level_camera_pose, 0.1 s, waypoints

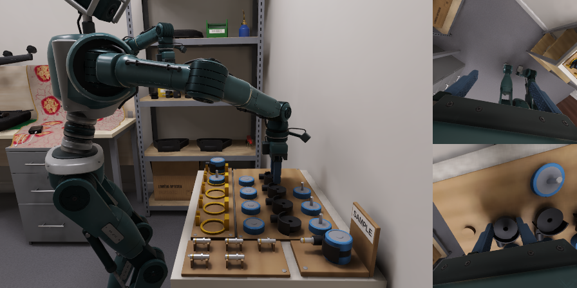R 181 360 868, 0 100 1, -3 1 -100, 48. L -216 86 1326, 0 100 0, 39 0 -92, 110. Base. Camera 387, -1 28 96, 100 2 0
R545590467500600501497501400048 L446521582500600500539500408110 B500500500

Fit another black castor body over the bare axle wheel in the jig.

R545590467500600501497501400041 L446521581 B501500500
